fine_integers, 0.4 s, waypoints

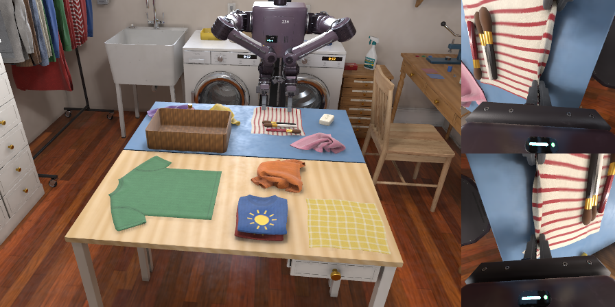R 372 -54 24, 42 1 -91, 91 0 42, 6. L 381 81 25, 42 0 -91, -91 -1 -42, 2. Base. Camera 2268 -43 870, -85 -8 -51, -10 99 0
37153,-5438,2384,19828,19801,4476,597,38106,8101,2478,-19843,19719,-4356,248,0,0,0

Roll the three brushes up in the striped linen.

36569,-5459,2837,19679,19860,4421,2297,37665,8080,2877,-19776,19684,-4312,2248,1,-4,0
